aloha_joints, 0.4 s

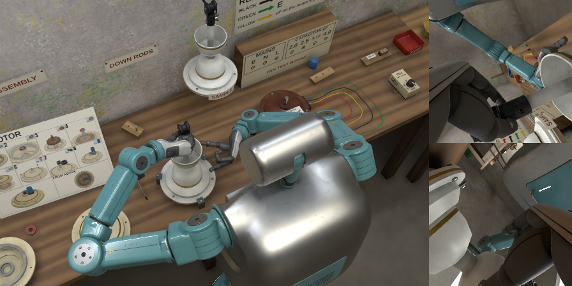R joints 54 25 -79 72 -19 72 -26, 393 50 1005, 18 97 15, -98 18 1, 68, tips 16 -11 123, 15 101 125, 6 43 74. L joints 54 70 -42 132 116 -41 -102, 404 128 1176, 72 -52 -46, 58 81 -2, 11, tips 15 -28 124, 15 -64 125, 7 -45 63. Torso joints 369. Base. Camera -373 444 2452, 47 -26 -84, -46 -89 1
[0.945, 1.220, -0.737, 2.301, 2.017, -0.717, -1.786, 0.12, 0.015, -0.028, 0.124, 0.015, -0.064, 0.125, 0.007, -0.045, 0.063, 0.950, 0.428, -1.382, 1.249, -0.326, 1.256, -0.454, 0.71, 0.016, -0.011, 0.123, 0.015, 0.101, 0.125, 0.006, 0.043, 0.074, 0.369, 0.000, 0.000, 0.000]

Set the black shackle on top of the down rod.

[0.946, 1.220, -0.737, 2.302, 2.015, -0.717, -1.785, 0.16, 0.015, -0.025, 0.124, 0.015, -0.068, 0.125, 0.007, -0.045, 0.063, 0.901, 0.583, -1.355, 1.427, -0.260, 1.083, -0.348, 0.45, 0.016, 0.008, 0.118, 0.015, 0.084, 0.116, 0.006, 0.044, 0.073, 0.369, 0.000, 0.000, 0.000]
